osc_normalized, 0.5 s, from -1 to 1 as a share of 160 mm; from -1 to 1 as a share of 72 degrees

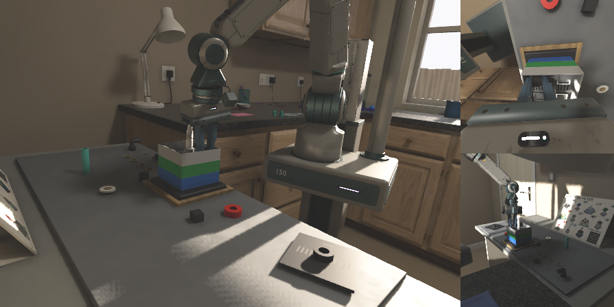R 427 -164 120, -16 -10 -98, 96 -26 -13, 21. Camera 965 258 295, -81 -53 -26, -56 83 7

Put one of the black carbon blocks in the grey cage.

[-0.022, -0.016, -0.033, 0.065, -0.115, -0.001, 0.80]
